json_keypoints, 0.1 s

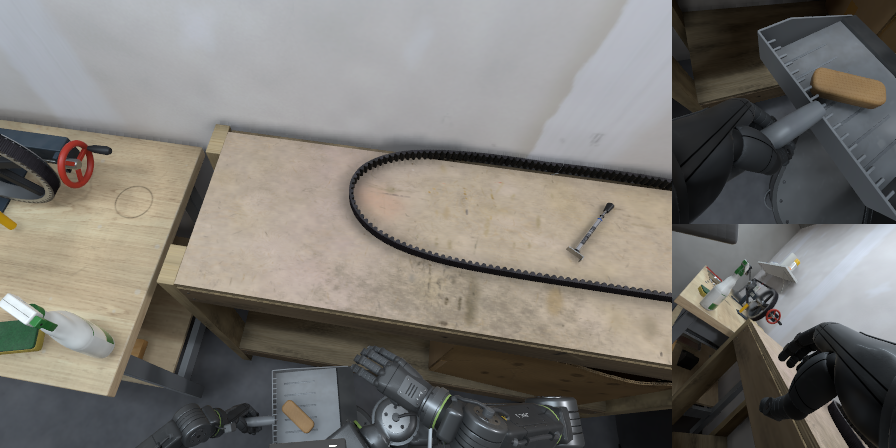R 165 -198 952, 59 17 -79, 73 30 61, 47, tips 13 9 104, 18 69 106, 4 69 105, -11 70 102, -23 71 92. L 255 63 528, -72 -12 -68, -58 63 51, 0, tips 14 -43 100, 17 -47 104, 4 -36 101, -10 -42 103, -23 -42 91. Camera 108 -89 1755, 37 -26 -89, -58 -81 0
{"right": {"points": [94.4, -219.2, 1046.3, 140.6, -208.2, 931.1, 189.6, -188.3, 972.0], "thumb": [12.7, 9.4, 104.1], "index": [17.7, 68.8, 105.6], "middle": [3.8, 69.0, 105.3], "ring": [-10.5, 69.8, 102.1], "little": [-23.1, 71.5, 91.6]}, "left": {"points": [341.5, 77.6, 609.2, 248.7, 69.3, 532.8, 260.4, 56.6, 522.7], "thumb": [13.7, -42.8, 100.5], "index": [17.5, -47.2, 103.7], "middle": [4.1, -36.4, 100.9], "ring": [-10.5, -42.1, 102.5], "little": [-22.9, -42.1, 91.2]}}

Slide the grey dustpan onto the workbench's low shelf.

{"right": {"points": [94.4, -219.1, 1017.9, 140.6, -207.9, 902.7, 189.6, -188.1, 943.7], "thumb": [12.7, 10.2, 104.1], "index": [17.7, 68.5, 105.5], "middle": [3.8, 68.3, 105.2], "ring": [-10.5, 69.3, 102.1], "little": [-23.2, 71.1, 91.4]}, "left": {"points": [341.2, 77.8, 581.4, 248.1, 68.5, 505.5, 259.8, 55.7, 495.5], "thumb": [14.5, -58.5, 92.1], "index": [15.9, -22.7, 89.3], "middle": [3.6, -35.4, 100.3], "ring": [-10.4, -42.6, 102.4], "little": [-22.9, -42.0, 91.2]}}
